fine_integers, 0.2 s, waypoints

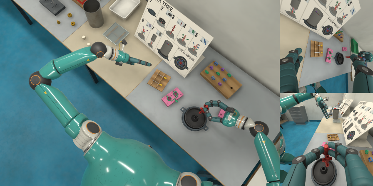R 457 -184 202, 11 91 -41, 99 -12 1, 7, tips 0 -13 145, 12 11 146, -12 11 146. L 519 210 200, 39 -68 -62, -14 -71 69, 126, tips 0 73 146, 12 -71 147, -12 -72 147. Base. Camera 67 -38 1236, 28 16 -95, 46 -89 -1
45716,-18430,20250,-16126,-14444,-10583,702,0,-1306,14478,1152,1105,14636,-1151,1108,14610,51946,21032,19955,23019,254,5453,12610,0,7327,14583,1152,-7147,14713,-1151,-7215,14710,0,0,0

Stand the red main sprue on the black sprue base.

44578,-17816,19150,-14804,-15384,-9733,0,0,-799,14264,1152,628,14470,-1151,622,14483,51940,21029,19964,23026,234,5479,12610,0,7342,14582,1152,-7102,14726,-1151,-7244,14718,2,1,0
